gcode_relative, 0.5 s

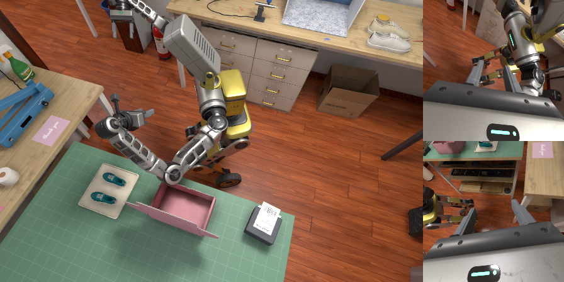R 442 -380 1093, 16 78 -61, 98 -17 3, 76. L 335 176 1149, -46 -66 -60, -88 39 26, 44. Base. Camera 174 764 1917, -8 -47 -88, -98 18 0

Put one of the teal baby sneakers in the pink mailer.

T2 G91 G1 X0.1 Y0.4 Z0.2
M100 (base) 30.0 4.2 18.0
